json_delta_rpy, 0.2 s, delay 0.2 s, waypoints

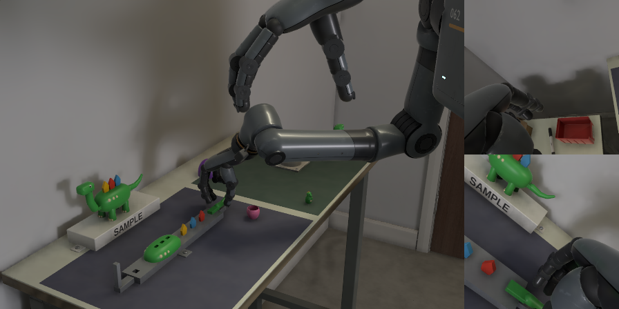R 522 -304 37, -1 0 -100, 82 -57 -1, 27, tips 17 25 124, 25 69 125, 6 69 125, -13 40 67. L 468 276 456, 0 0 -100, -100 0 0, 96, tips 17 13 122, 29 -106 123, 6 -107 125, -18 -107 121. Base. Camera 585 880 631, -7 -92 -38, -100 8 0

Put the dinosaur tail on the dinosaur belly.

{"right": {"position": {"x": 0.0, "y": 0.0, "z": -10.0}, "rotation": {"roll": -0.4, "pitch": 0.0, "yaw": 0.5}, "thumb": {"thumb_x": -0.3, "thumb_y": -0.1, "thumb_z": -0.5}, "index": {"index_x": -0.1, "index_y": 0.1, "index_z": 0.0}, "middle": {"middle_x": 0.0, "middle_y": -0.4, "middle_z": -0.1}, "ring": {"ring_x": 0.0, "ring_y": 0.0, "ring_z": 0.1}}, "left": {"position": {"x": 0.1, "y": -0.4, "z": 0.3}}}
